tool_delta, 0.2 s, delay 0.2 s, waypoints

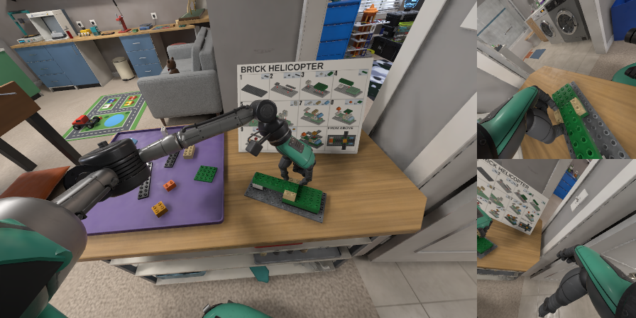R 388 103 77, 0 100 0, 37 0 93, 96, tips 15 -12 123, 21 106 124, 4 106 125, -13 107 122, -28 104 102. L 126 408 304, 0 100 0, -91 0 43, 14, tips 15 -27 124, 15 -67 125, 7 -45 62, -10 -43 56, -22 -42 51. Base. Camera 460, -6 71 70, 100 8 0

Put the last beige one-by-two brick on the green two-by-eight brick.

R500501499500500499500 L500500502499500500503t501502500i500497500m500500500r500500500l500500500 B500500500
